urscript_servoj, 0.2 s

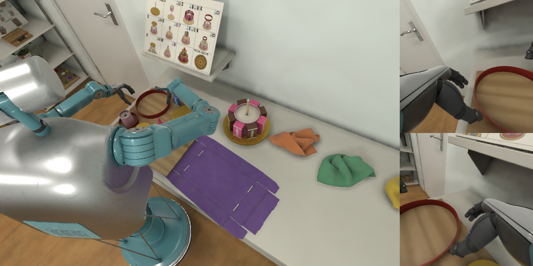R joints 57 38 -67 82 47 -42 59, 597 -164 82, 1 42 -91, 100 -7 -2, 75, tips 15 2 124, 21 92 126, 4 92 125. L joints 51 22 -57 79 33 -52 60, 597 64 81, 0 -43 -90, -100 -6 2, 73, tips 15 -3 125, 21 -91 126, 4 -92 126. Torso joints 336. Base. Camera -253 -499 990, 55 14 -83, 7 -99 -12
servoj([0.9924, 0.6679, -1.1676, 1.4309, 0.8257, -0.7354, 1.0250]) # right
rq_move(55) # right
set_thumb([0.015, 0.002, 0.124]) # right
set_index([0.021, 0.092, 0.126]) # right
set_middle([0.004, 0.092, 0.125]) # right
servoj([0.8929, 0.3809, -0.9874, 1.3704, 0.5804, -0.9035, 1.0530]) # left
rq_move(61) # left
set_thumb([0.015, -0.003, 0.125]) # left
set_index([0.021, -0.091, 0.126]) # left
set_middle([0.004, -0.092, 0.126]) # left
set_torso([0.336])
set_base([0.000, 0.000, 0.0000])

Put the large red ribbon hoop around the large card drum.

servoj([0.9819, 0.6553, -1.1680, 1.4093, 0.8089, -0.7179, 1.0268]) # right
rq_move(56) # right
set_thumb([0.015, 0.002, 0.125]) # right
servoj([0.8829, 0.3726, -0.9883, 1.3489, 0.5662, -0.8793, 1.0522]) # left
rq_move(56) # left
set_thumb([0.015, -0.002, 0.125]) # left
set_index([0.021, -0.092, 0.126]) # left
set_base([0.000, 0.000, -0.0001])
